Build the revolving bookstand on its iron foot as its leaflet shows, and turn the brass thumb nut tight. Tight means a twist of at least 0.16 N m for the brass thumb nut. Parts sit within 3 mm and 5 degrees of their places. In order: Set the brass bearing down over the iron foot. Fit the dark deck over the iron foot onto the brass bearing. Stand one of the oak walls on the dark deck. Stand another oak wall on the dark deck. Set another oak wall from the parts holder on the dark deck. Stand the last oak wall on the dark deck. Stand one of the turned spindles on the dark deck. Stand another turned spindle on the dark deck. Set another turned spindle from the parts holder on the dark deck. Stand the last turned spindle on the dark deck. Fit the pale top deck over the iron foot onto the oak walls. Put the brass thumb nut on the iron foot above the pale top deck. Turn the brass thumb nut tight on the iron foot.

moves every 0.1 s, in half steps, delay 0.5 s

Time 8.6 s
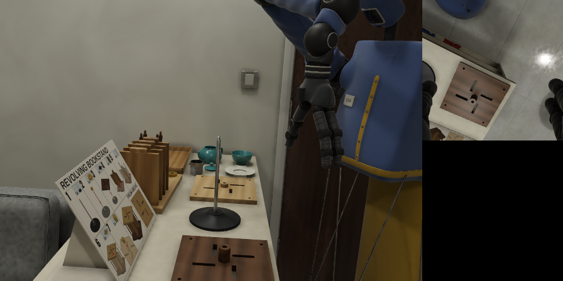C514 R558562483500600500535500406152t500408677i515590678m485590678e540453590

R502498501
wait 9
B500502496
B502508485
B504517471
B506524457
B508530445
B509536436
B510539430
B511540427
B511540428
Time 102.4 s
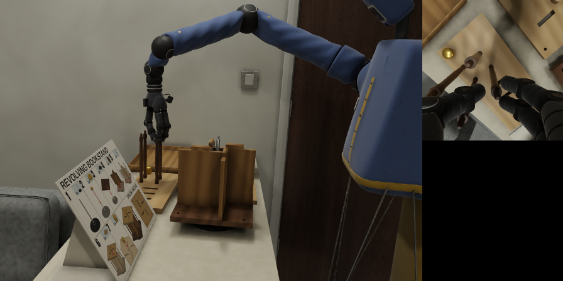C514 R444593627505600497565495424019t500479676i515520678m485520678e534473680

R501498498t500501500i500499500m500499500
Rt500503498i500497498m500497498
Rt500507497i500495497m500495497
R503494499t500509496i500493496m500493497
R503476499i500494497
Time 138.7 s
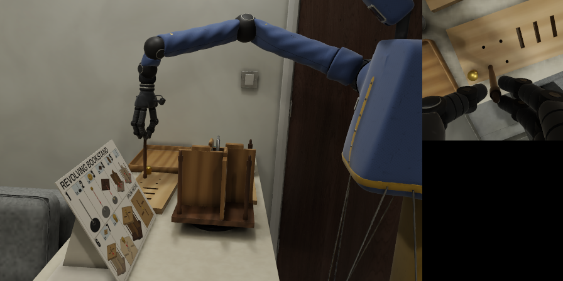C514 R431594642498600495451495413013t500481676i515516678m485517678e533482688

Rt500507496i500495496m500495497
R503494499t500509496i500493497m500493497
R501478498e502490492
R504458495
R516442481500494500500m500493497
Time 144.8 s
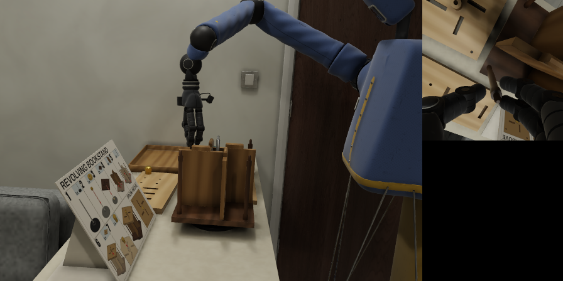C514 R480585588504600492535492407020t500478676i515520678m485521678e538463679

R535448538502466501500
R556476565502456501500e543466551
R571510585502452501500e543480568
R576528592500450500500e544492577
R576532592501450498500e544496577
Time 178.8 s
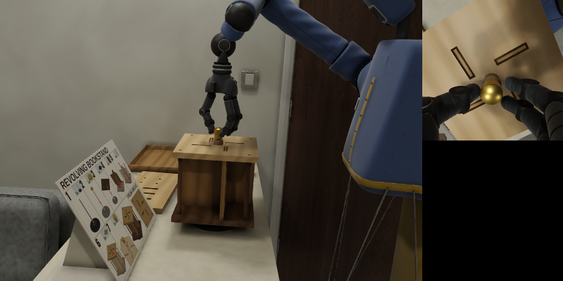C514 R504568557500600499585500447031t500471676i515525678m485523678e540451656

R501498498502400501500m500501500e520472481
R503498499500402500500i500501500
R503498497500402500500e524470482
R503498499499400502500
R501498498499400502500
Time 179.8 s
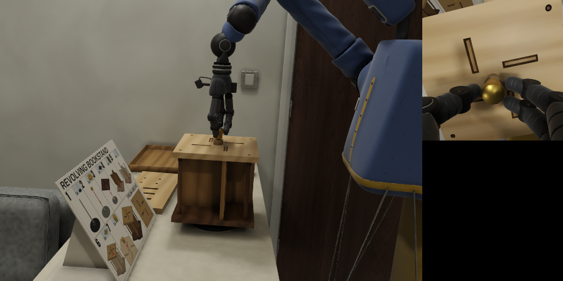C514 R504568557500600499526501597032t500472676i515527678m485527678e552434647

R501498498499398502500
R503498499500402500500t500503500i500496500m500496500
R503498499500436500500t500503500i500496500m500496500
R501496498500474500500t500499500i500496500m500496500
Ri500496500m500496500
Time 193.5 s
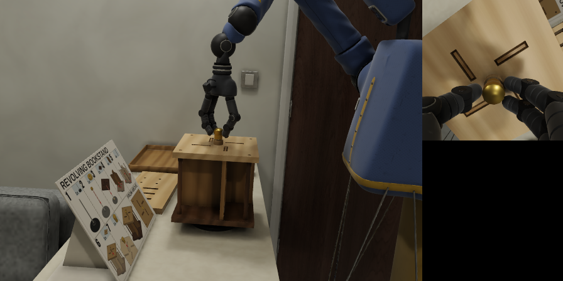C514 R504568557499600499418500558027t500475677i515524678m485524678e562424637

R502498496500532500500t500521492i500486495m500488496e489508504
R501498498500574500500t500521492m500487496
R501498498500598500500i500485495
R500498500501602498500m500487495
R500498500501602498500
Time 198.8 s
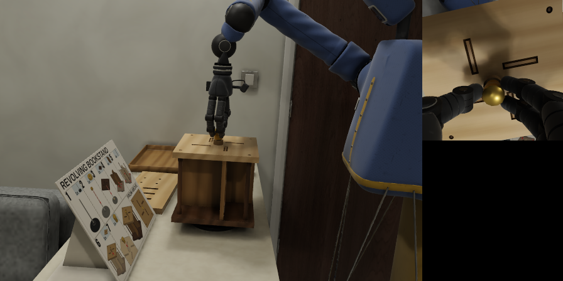C514 R504568557499600499467499406024t500475677i515521678m485523678e539453658

R502496496i500501500
R502482496
R503466497
R509442500
R518426499e543440498
R532418502e559420496
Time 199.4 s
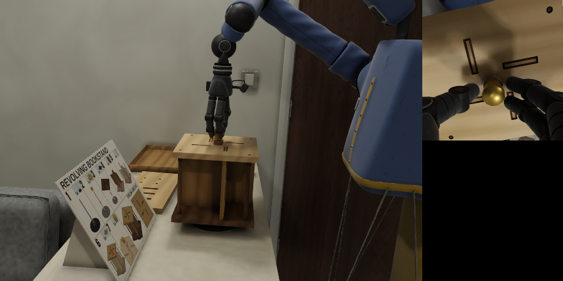C514 R504568557499600499467499406035t500470677i515528678m485528678e539453658

R547418502e555434505
R551424504e542454515
R548432507
R535446505
R526462501
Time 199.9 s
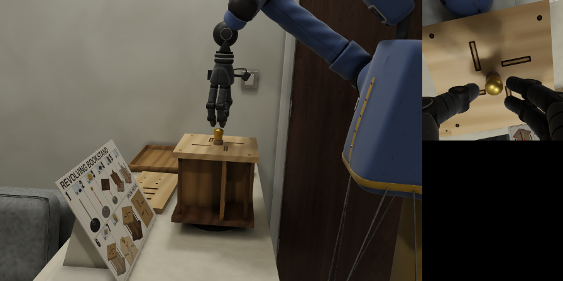C514 R505557558499600499467499406036t500470677i515528678m485528678e544446658

R514480498
hold
hold
hold
R503498497
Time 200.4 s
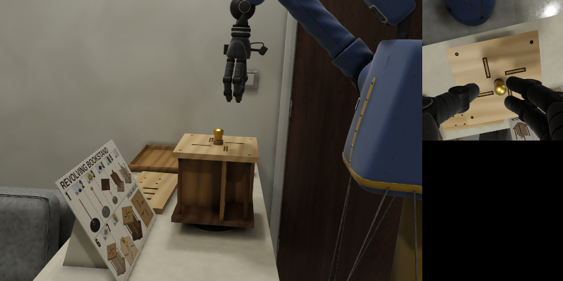C514 R517538559499600499467498406036t500470677i515528678m485528678e556432662

hold
hold
hold
hold
hold
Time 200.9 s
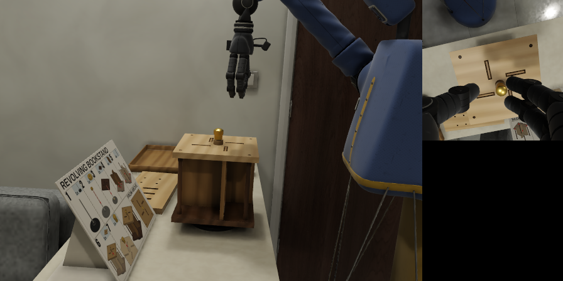C514 R519536559499600499467499406036t500470677i515528678m485528678e557431662

hold
hold
hold
hold
hold
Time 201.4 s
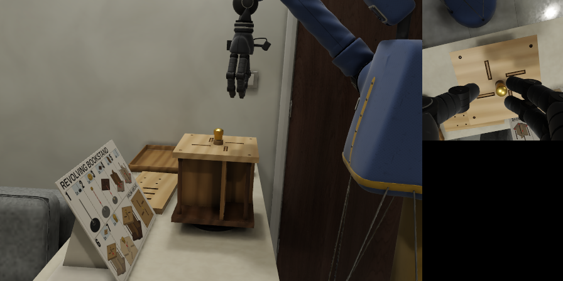C514 R519536559499600499467499406036t500470677i515528678m485528678e558431662

hold
hold
hold
hold
hold
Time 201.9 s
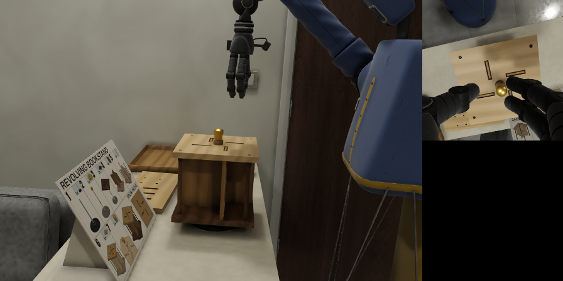C514 R519536559499600499467499406036t500470677i515528678m485528678e558431662

done
